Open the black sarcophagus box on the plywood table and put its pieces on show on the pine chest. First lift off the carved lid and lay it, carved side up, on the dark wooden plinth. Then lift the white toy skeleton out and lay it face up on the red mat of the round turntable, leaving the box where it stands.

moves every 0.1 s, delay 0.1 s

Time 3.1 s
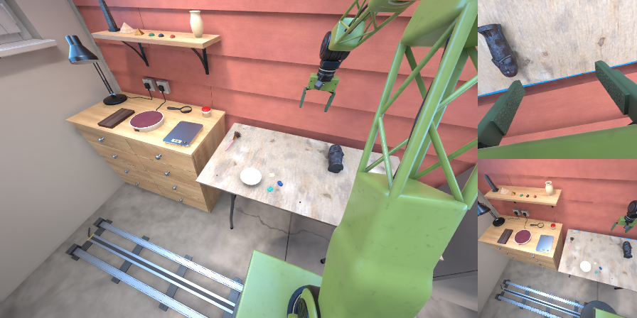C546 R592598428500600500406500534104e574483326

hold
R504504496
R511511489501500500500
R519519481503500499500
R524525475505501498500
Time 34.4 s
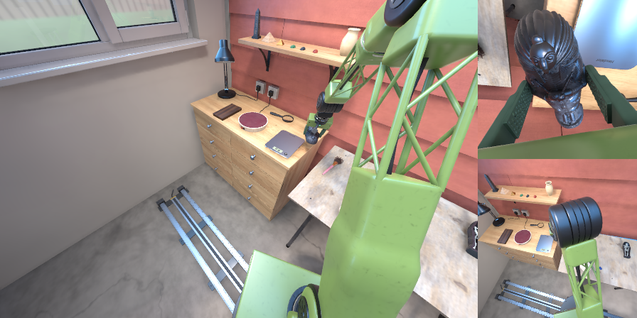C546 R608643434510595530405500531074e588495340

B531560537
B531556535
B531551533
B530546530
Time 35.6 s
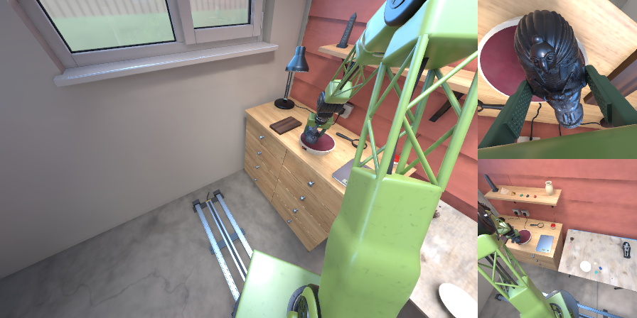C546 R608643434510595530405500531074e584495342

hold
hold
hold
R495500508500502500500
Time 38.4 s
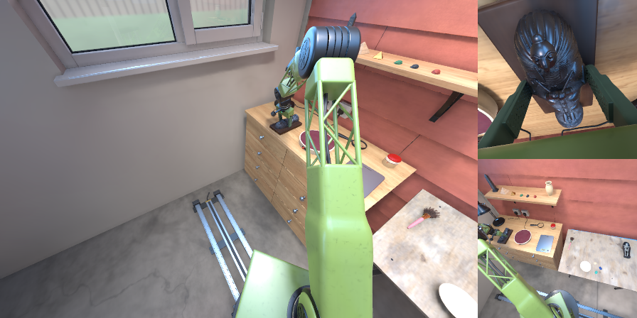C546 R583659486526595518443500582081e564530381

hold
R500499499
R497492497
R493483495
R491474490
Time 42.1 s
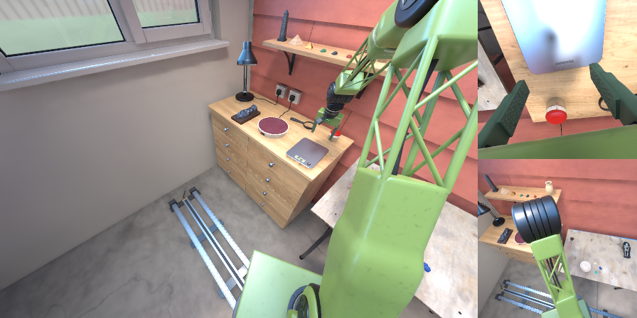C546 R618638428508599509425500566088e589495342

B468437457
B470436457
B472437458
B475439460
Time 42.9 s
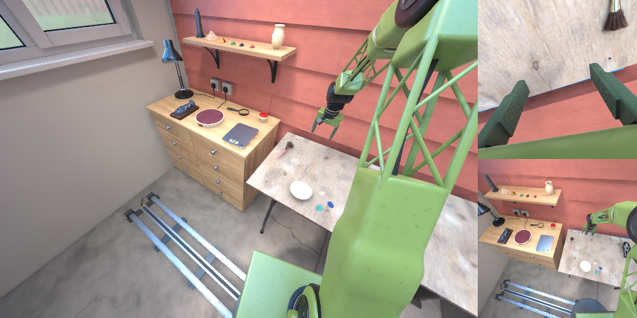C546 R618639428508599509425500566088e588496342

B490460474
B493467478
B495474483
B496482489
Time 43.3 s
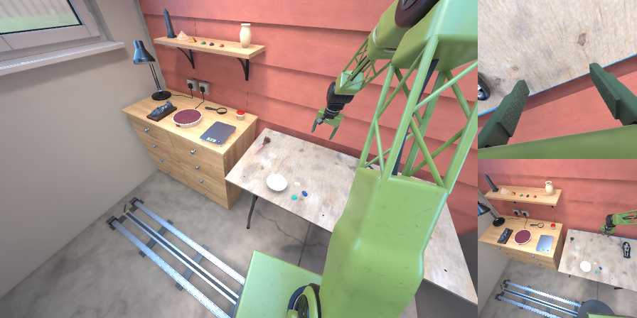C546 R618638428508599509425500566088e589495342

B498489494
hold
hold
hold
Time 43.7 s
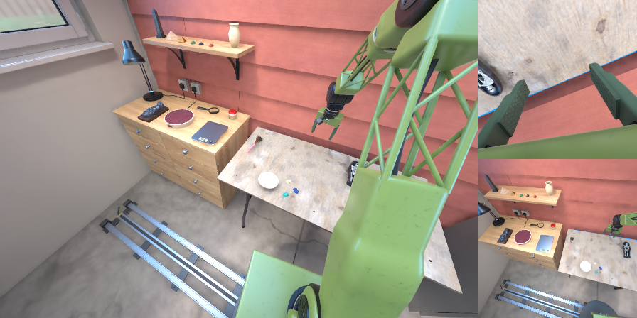C546 R617639428508599509425500566088e588496342

hold
hold
hold
R509504496500500500460
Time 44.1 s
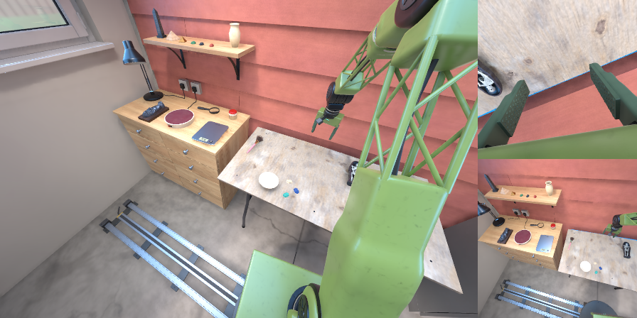C546 R618638428508599509425500566088e589495342

R519509492499499500460
R529513488499498501460
R535516485499498501460
R540518482498497501460
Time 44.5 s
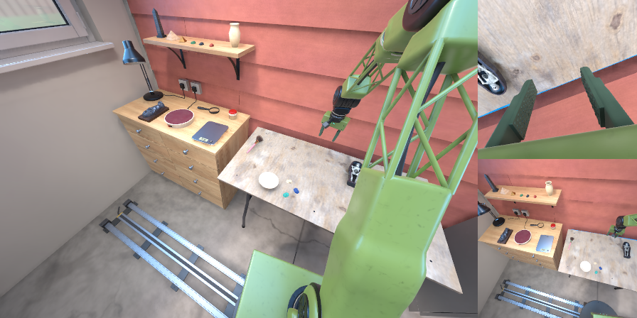C546 R627643424507599508424500565056e594497342

R542519482498497502471
R542519481498496502500
R543520481497496502500
R542520482497496502500
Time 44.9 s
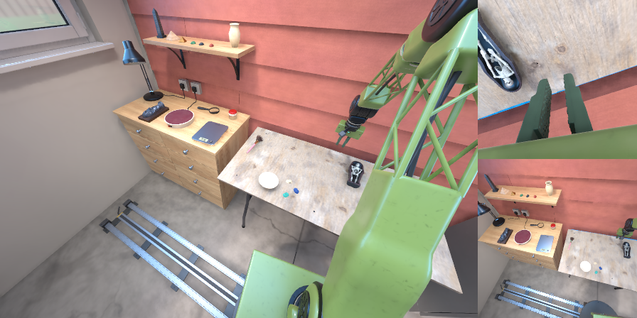C546 R645651416504600505421500561019e607501343

R543519482498496501500
R542519481498497501500
R541519481498497501500
R536520484498497501500
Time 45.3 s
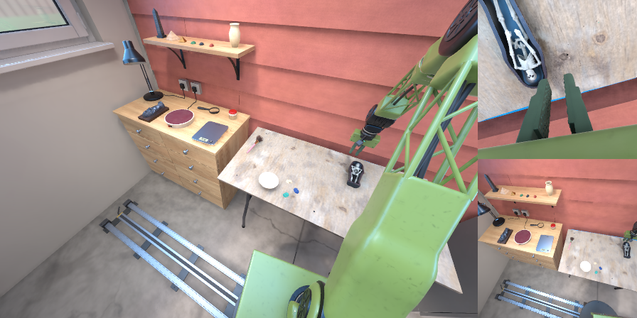C546 R664660408501600502417500556019e621507343

R528519488
R517520493499499500500
R508518496
R503511499
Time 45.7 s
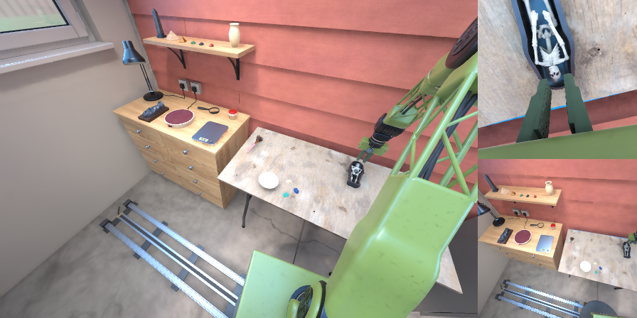C546 R674668403500600500416500554019e632514344

R501504500500500500500
hold
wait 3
R499500500
hold
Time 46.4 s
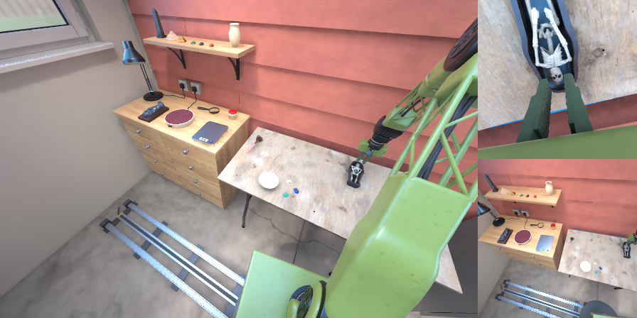C546 R675670403500600500416500554019e633516345

hold
hold
R501508501
R502515501500501500500
R502517501
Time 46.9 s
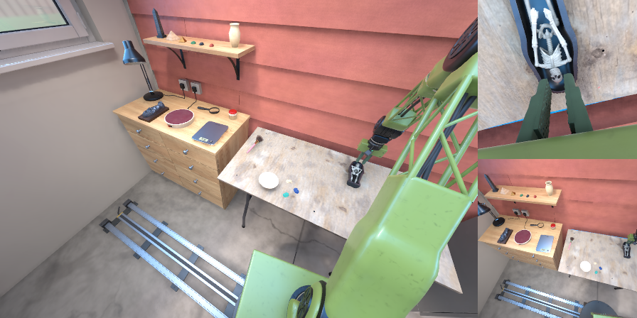C546 R675671403500600500416500554019e633516346

R500514500
R500512500
R500509500
R500504500
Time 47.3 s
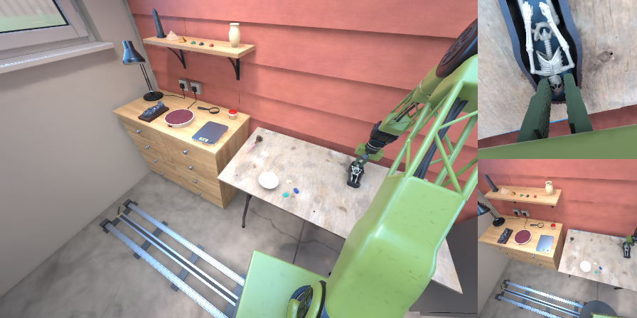C546 R675678403500600500416500555019e636521349

hold
hold
hold
hold
R500501500500500500492
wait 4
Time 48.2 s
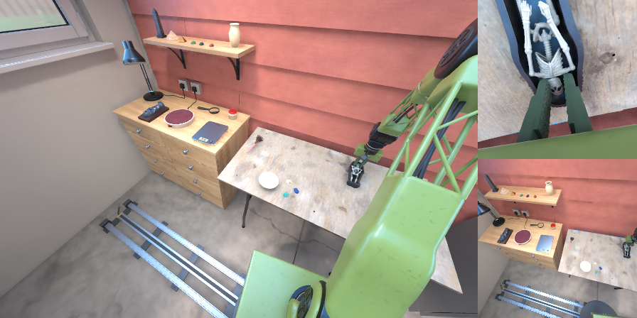C546 R675679403500600500416500555019e636521349

hold
hold
hold
R500499500500500500495
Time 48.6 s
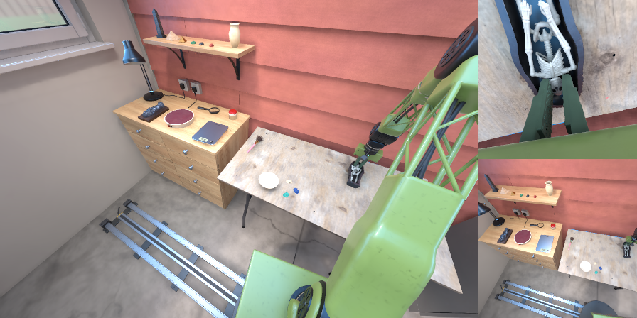C546 R675679403500600500416500555015e636521349

R500494500
R500488500
R500484500
R500480500
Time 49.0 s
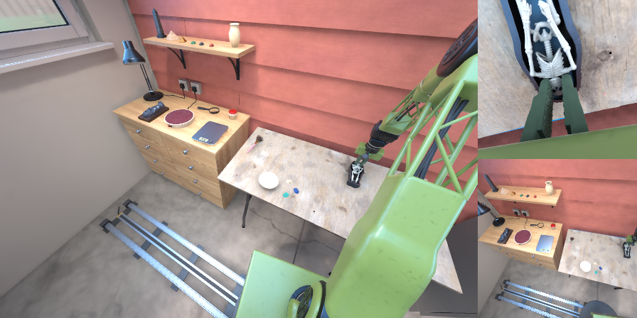C546 R675676403500600500416500555014e635520348

R498473501
R493466502
R484466504
R475470507
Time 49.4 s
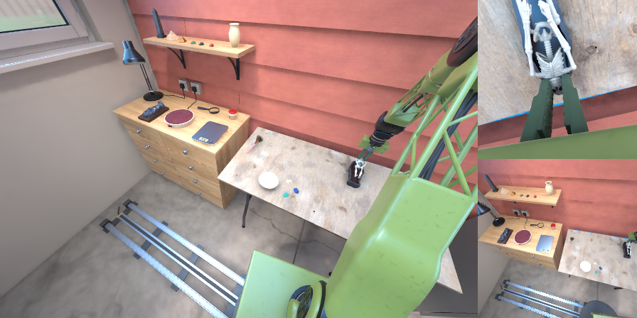C546 R673663404500600500416500555014e631513343

R465476510
R458479512
R455481513
R455481513
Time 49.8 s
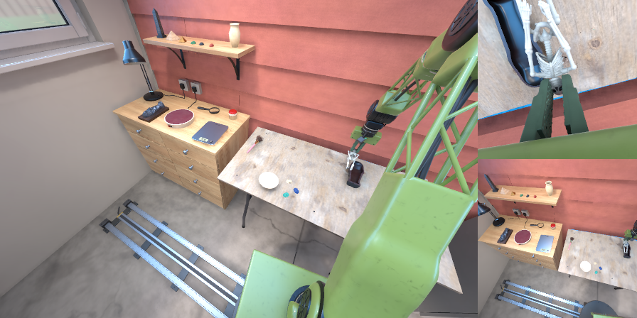C546 R657653408500600500416500555014e619505341

R455481512500500501500
R456482512
R459483512
R463484511
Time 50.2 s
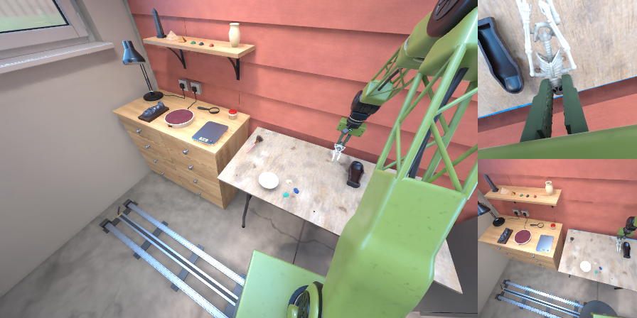C546 R637644414500600500416500555014e605499340

R471488508
R480491505
R490496503
hold
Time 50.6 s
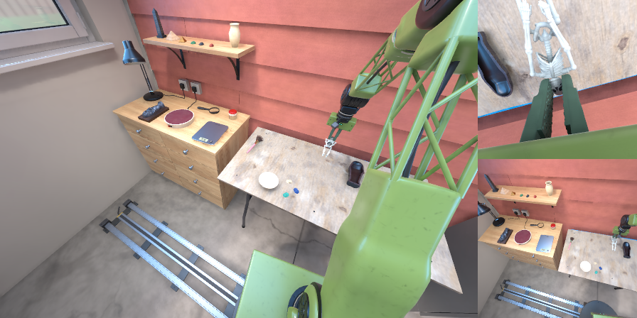C546 R626640417500600500416500555014e597496340

hold
hold
B500501501
B501506505
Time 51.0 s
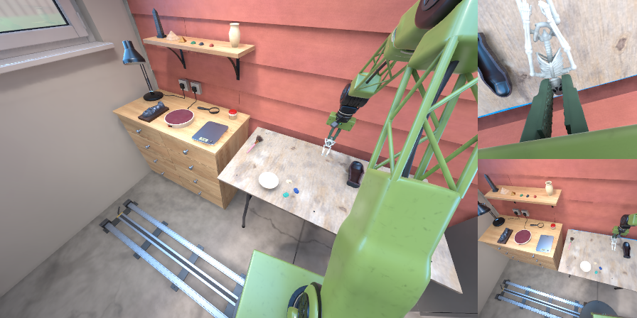C546 R626640417499600500416500555014e596496340

B503516512
B505527521
B507537530
B509546537
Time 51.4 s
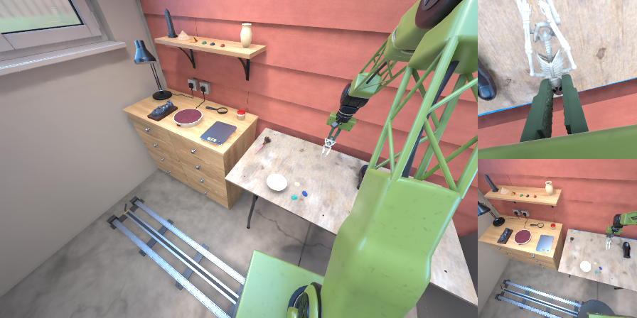C546 R626640417499600500416499555014e599496338

B511554543
B514559547
B518562550
B521562551
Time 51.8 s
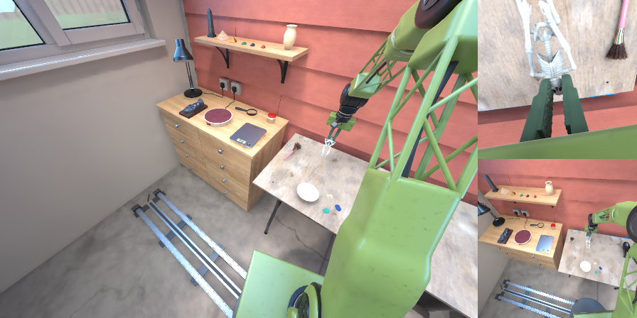C546 R626639417500600500416500555014e601496337

B523561551
R500500500 B524557549
B524551545
B522544539
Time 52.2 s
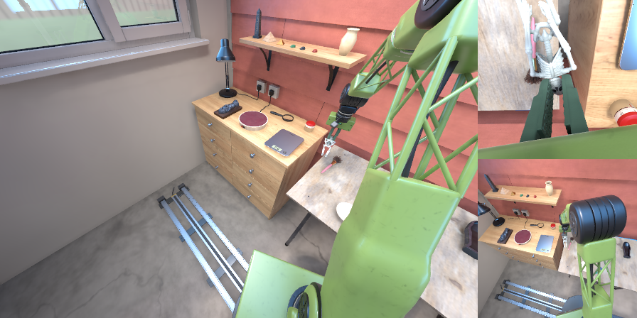C546 R626640417500600500416500555014e600496336

B520536533
B517528526
B511518517
B505508508
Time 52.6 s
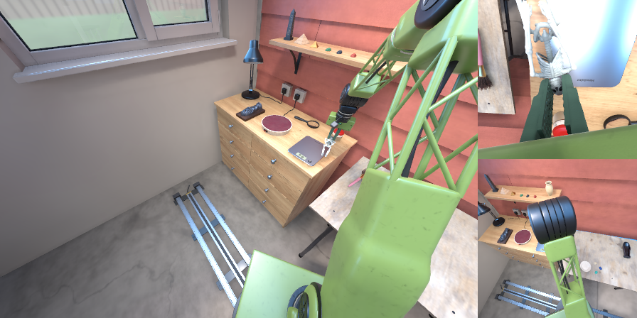C546 R626640417500600500416500555014e598496338

hold
hold
hold
hold
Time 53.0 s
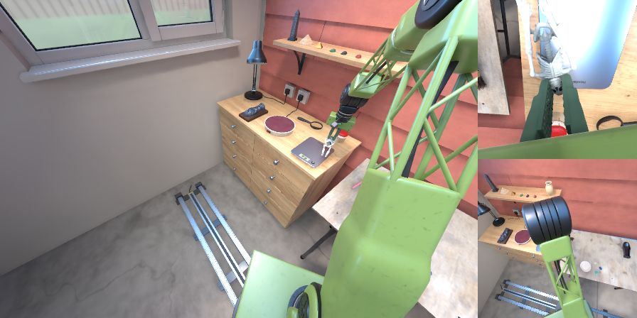C546 R626640417499600500416500555014e596496340

R495501509
R489501520
R482503531
R478503538
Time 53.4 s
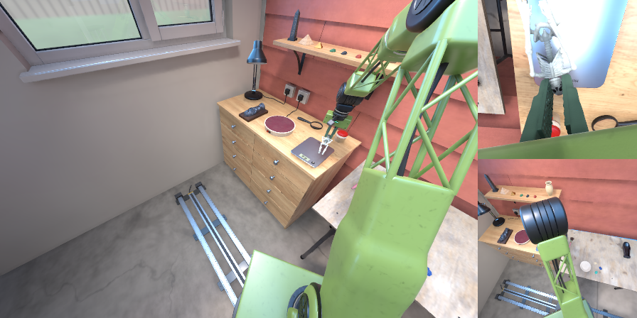C546 R623640423500600500416500555014e595497342

R476503543
R475503544
R474503545
R474503546
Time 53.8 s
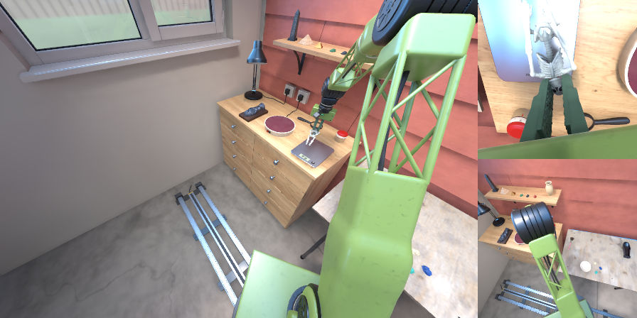C546 R612641441500600499416500555014e590504353

R475503546
R475503545
R474504545
R474503545
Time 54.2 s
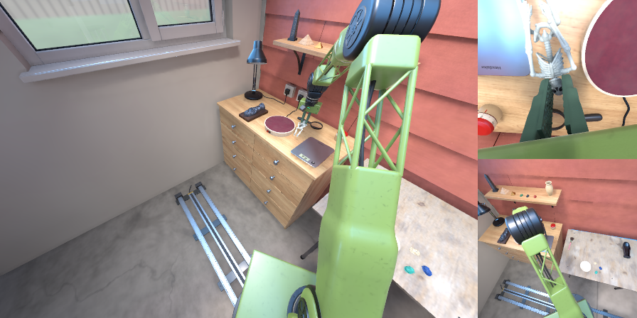C546 R601642461500600499416500555014e584514365

R475503545
R475503545
R475504544
R477505541
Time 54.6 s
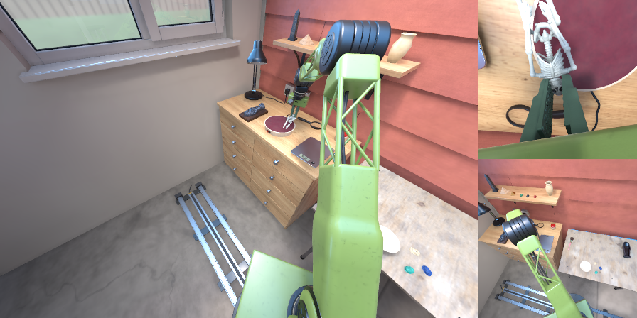C546 R590644481500600499416500555014e577527377

R481510534
R486516526501501500500
R491521515
R496522507
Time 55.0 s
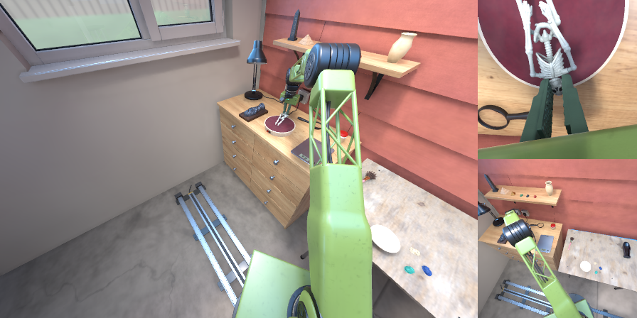C546 R582649495500600500417500556014e573540388

R499518502
R500512500
R500506500
hold
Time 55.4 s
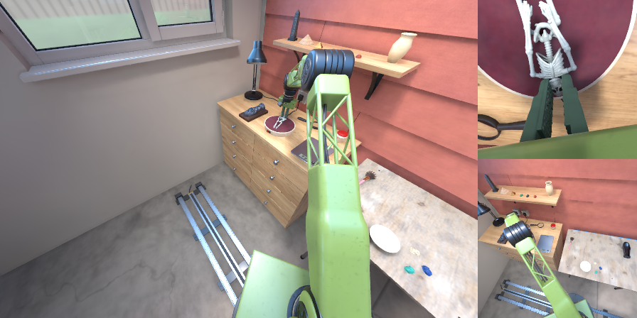C546 R581656496500600500417500556014e572545391

hold
hold
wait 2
R501500499
hold
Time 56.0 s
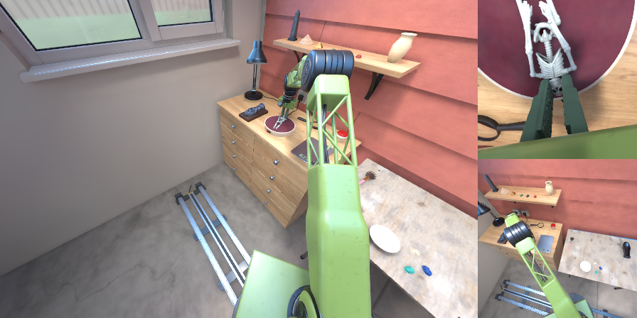C546 R581656496500600500417500556014e572545391

R501500499
hold
hold
R500500500500500500531
hold
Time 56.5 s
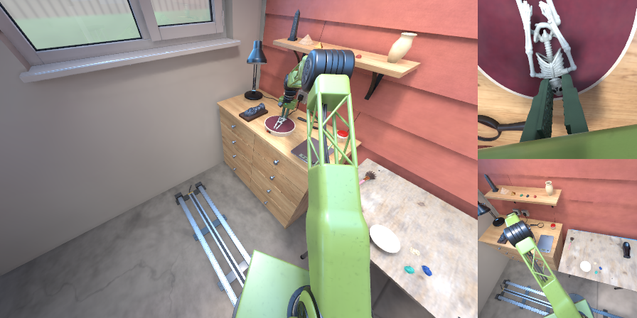C546 R582656495500600500417500556014e572545390

hold
hold
hold
hold
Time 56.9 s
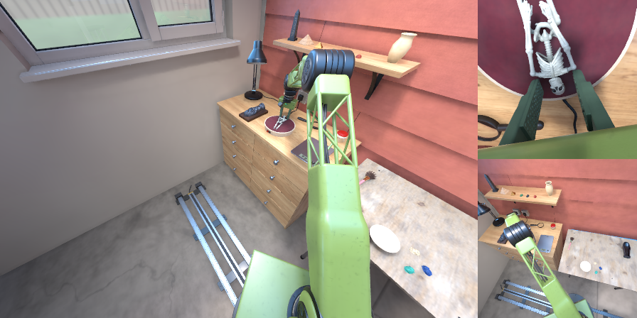C546 R582656495500600500417500556045e572545390

R500498500
R500490500
R500480500
R498470497
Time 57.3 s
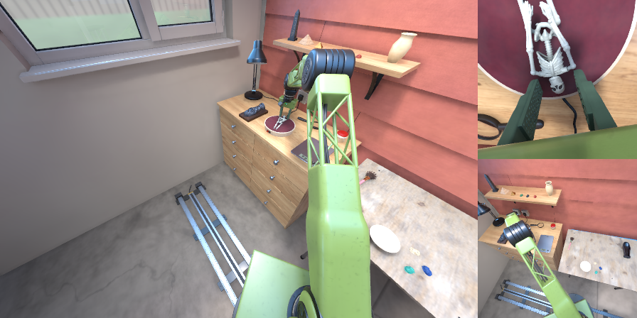C546 R582654495500600500417500556045e572544390

R494463492
R488460483
R483463475
R481467471
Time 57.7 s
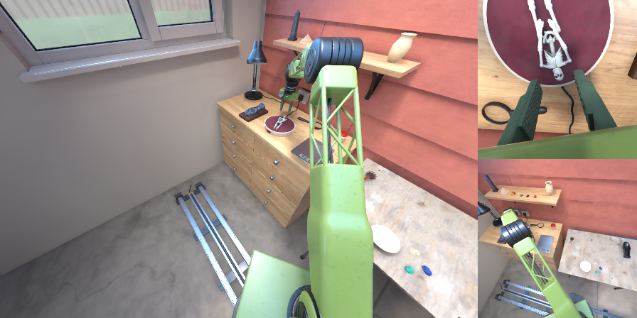C546 R579640491500600500417499556045e570534384

R482471472
R485478478
R489484484
R494492492
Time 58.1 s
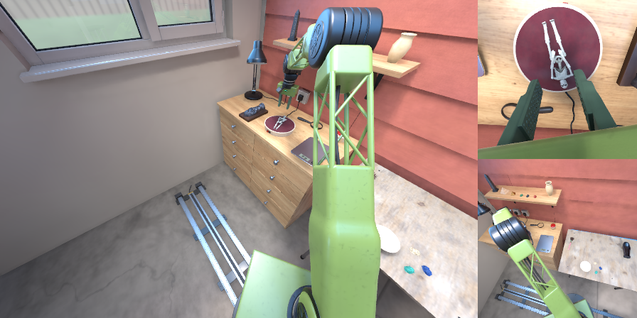C546 R571627480500600501417499556045e566520373

R498497497
hold
hold
hold
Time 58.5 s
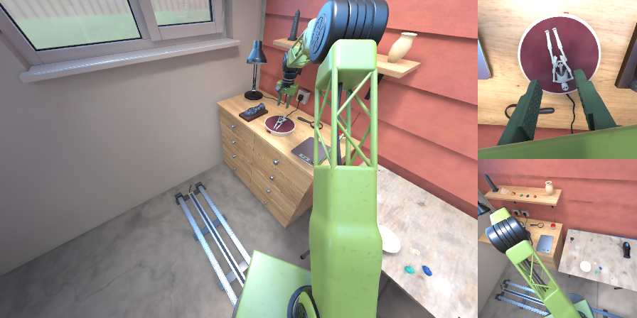C546 R570625478500600500417500556045e565518371

hold
hold
hold
hold
